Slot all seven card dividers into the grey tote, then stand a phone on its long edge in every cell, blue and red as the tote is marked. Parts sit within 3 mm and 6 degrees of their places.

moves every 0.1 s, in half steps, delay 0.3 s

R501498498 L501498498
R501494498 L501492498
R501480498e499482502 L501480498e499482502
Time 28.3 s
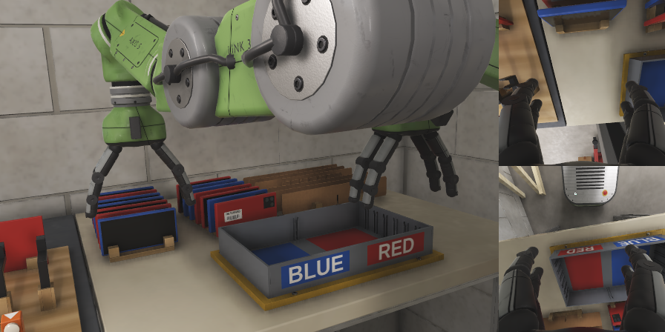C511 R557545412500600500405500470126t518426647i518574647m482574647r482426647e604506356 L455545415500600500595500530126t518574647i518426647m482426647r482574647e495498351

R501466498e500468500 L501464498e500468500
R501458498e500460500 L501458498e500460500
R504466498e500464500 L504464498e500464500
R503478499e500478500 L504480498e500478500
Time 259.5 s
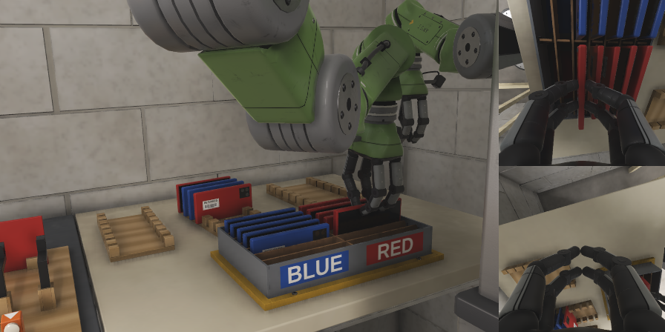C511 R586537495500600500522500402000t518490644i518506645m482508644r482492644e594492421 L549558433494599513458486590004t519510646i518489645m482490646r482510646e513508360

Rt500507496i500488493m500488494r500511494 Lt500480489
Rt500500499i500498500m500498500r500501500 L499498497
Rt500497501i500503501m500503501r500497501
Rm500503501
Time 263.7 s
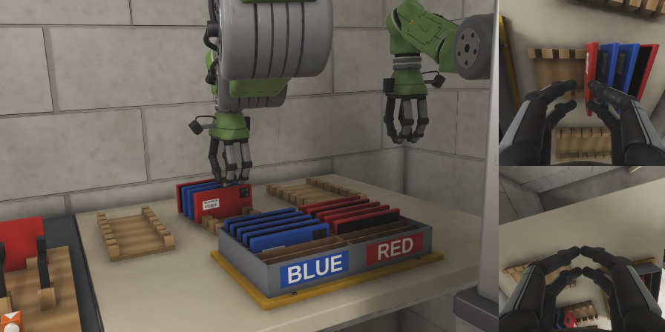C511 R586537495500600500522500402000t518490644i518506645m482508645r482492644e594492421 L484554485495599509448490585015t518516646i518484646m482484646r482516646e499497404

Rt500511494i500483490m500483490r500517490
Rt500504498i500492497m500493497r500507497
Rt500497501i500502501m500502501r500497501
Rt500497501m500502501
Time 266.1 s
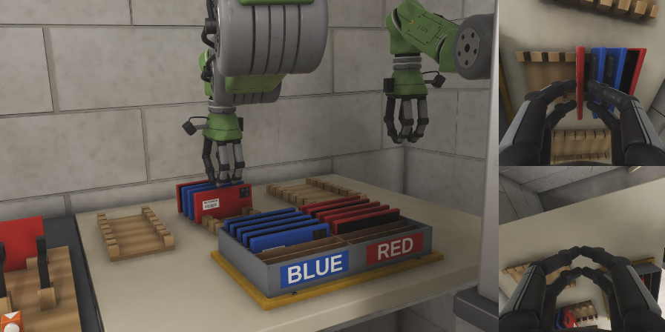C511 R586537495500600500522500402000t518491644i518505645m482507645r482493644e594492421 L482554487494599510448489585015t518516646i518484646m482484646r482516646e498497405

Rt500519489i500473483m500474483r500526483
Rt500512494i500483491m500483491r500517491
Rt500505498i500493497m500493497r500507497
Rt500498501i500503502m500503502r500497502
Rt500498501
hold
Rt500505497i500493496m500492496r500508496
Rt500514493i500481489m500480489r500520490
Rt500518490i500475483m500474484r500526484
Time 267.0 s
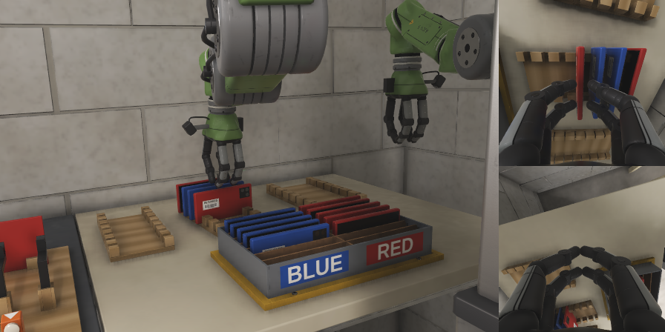C511 R586537495500600500522500402000t518490645i518506645m482508645r482492644e594492421 L482554487494599510448489585015t518516646i518484646m482484646r482516646e498497405

Rt500510495i500485492m500484492r500516492
Rt500502499i500495498m500494498r500505498 L499504497
Rt500497501i500503501m500502501r500498501 L501514498
Rt500497501i500503501r500498501 L501522498
Ri500502501 L502524496
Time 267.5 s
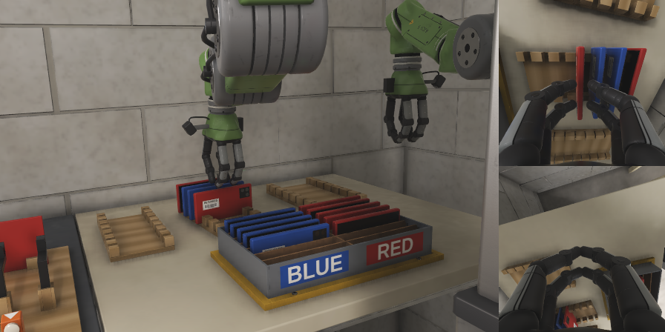C511 R586537495500600500522500402000t518493644i518504644m482506644r482495643e594492421 L482554487494599510448489585015t518516646i518484646m482484646r482516646e498497405

Rt500505498i500494497m500494497r500506497 L500518496
Rt500514494i500481490m500481490r500518490 L500512496
Rt500520490i500473483m500473483r500526483 L499504497
Rt500514493i500479488m500479488r500520488
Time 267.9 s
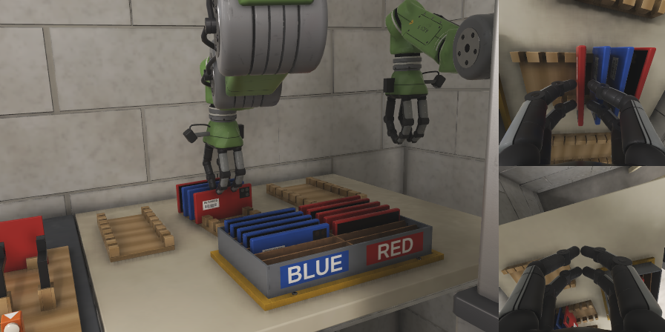C511 R586537495500600500522500402000t518491644i518505644m482507644r482493644e594492421 L482559487494599509448489585015t518516646i518484646m482484646r482516646e498498405

Rt500507497i500489495m500489495r500511495
Rt500499500i500499500m500499500r500501500
Rt500497501i500502501m500503501r500497502
Ri500502501
Ri500500501m500500499r500500499
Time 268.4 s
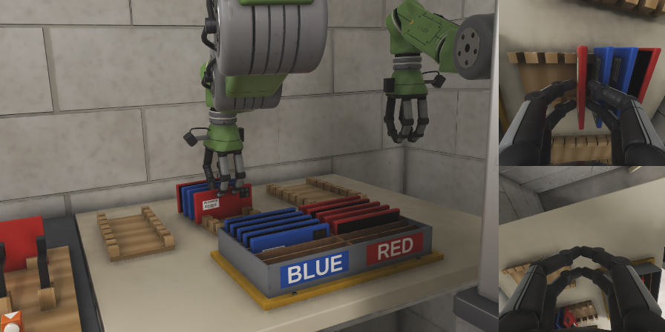C511 R586537495500600500522500402000t518493644i518504644m482505644r482494643e594492421 L482560487494599510448489585015t518516646i518484646m482484646r482515646e498499405

Rt500510495i500487493m500486493r500514493
Rt500518490i500475484m500475485r500525485 Lt500496500i500504500m500505500r500496500
Rt500517491i500477485
Rt500509496i500487493m500486493r500513493 Lt500496500m500505500r500496500
Rt500501500i500497499m500497499r500503499 Lt500495500i500504500m500505500r500495500
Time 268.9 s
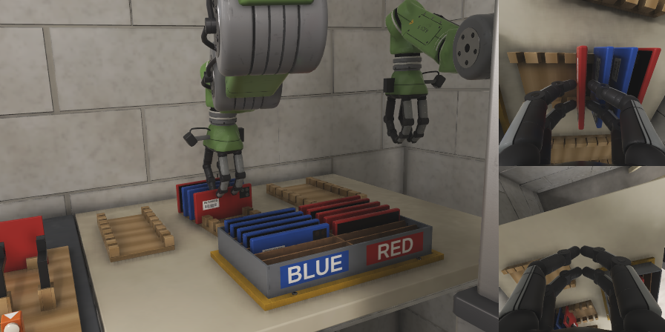C511 R586537495500600500522500402000t518492644i518504645m482506643r482494643e594492421 L482560487494599510448489585015t518516646i518484646m482484646r482515646e498499405

Rt500497501i500502501m500502501r500498501 Lt500501500i500504500m500500499r500501500
Ri500502501m500502501r500498501 Lt500493497i500510496m500511495r500490496
Lt500485492i500521489m500523488r500478488
Rt500507497i500490495m500491495r500509495 Lt500477488i500529482m500531482r500468481
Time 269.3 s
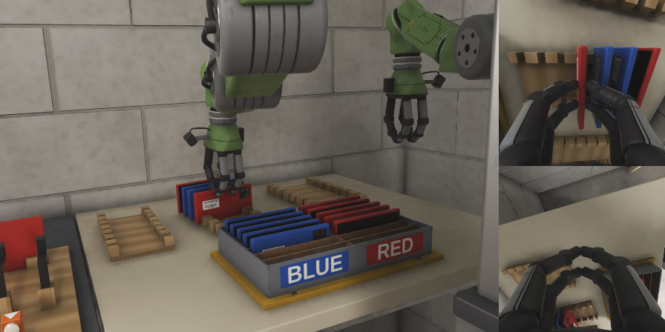C511 R586537495500600500522500402000t518492644i518504644m482506644r482494644e594492421 L482560487494599510448489585008t518512647i518488647m482488647r482512647e498499405

Rt500516492i500478487m500479488r500521488
Rt500519490i500474483m500474484r500526484 Lt500479489i500528484r500470483
Rt500513494i500482490m500482491r500518491 L499490497
Rt500505498i500492496m500492497r500508497 L499474497
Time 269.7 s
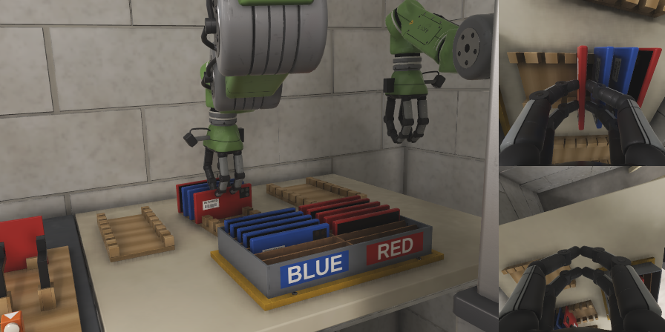C511 R586537495500600500522500402000t518492644i518504644m482506643r482494643e594492421 L482560487494599509448489585004t518510646i518490645m482490646r482510646e498499405

Rt500498501i500502502m500502502r500498502 L501450498
Rt500497500i500503501m500503501r500497501 L501422498
Rt500498500 L512412488
Rt500502499i500497498m500497498r500503498 L533426467
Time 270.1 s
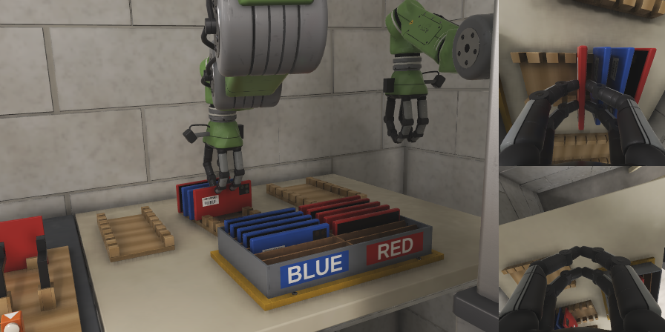C511 R586537495500600500522500402000t518492644i518504644m482506644r482494644e594492421 L482555487494599510448489585004t518510646i518490646m482490646r482510646e498497405

Rt500512495i500484492m500484492r500516492 L558452446
Rt500520490i500474483m500473484r500527484 L574476431498502499500
Rt500516492i500477486m500477487r500523487 L584492424496504498500e531520442
Rt500509496i500487493m500487494r500513494 L585500422496504498500e532520440
